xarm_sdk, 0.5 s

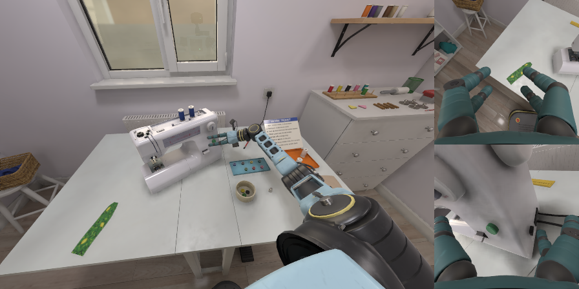R 640 -398 876, 72 55 -42, 34 -81 -48, 112, tips 19 -92 115, 19 92 115, -19 63 132, -19 -92 115. L 474 290 1080, 64 5 -77, 9 -100 0, 51, tips 19 34 131, 19 -33 131, -19 -33 131, -19 33 131. Base. Head -34 40. Camera 123 -49 1373, 63 -43 -65, -57 -82 0
right.set_servo_cartesian([640.5, -397.8, 876.0, -131.5, -50.3, -18.1])
right.set_gripper_position(850)
right.move_thumb(18.5, -92.1, 115.1)
right.move_index(18.6, 91.8, 115.3)
right.move_middle(-18.6, 63.1, 132.4)
right.move_ring(-18.6, -92.4, 114.9)
left.set_servo_cartesian([473.6, 289.8, 1079.5, 179.8, -39.9, 5.0])
left.set_gripper_position(386)
left.move_thumb(19.0, 33.6, 130.9)
left.move_index(18.6, -33.4, 130.9)
left.move_middle(-18.6, -33.3, 130.9)
left.move_ring(-18.6, 33.4, 131.1)
base.move(0.0, 0.0, 0.0)
head.move(-34.4, 40.1)

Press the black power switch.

right.set_servo_cartesian([616.9, -389.0, 912.2, -131.3, -50.2, -18.1])
right.move_thumb(18.5, -92.2, 115.0)
right.move_index(18.6, 91.4, 115.2)
right.move_middle(-18.6, 63.4, 132.2)
left.set_servo_cartesian([473.5, 289.8, 1079.6, 179.8, -39.9, 5.1])
left.move_thumb(19.0, 34.0, 131.0)
left.move_index(18.6, -34.1, 131.3)
left.move_middle(-18.6, -33.7, 131.2)
left.move_ring(-18.6, 33.5, 131.3)
base.move(0.0, -0.2, 0.0)
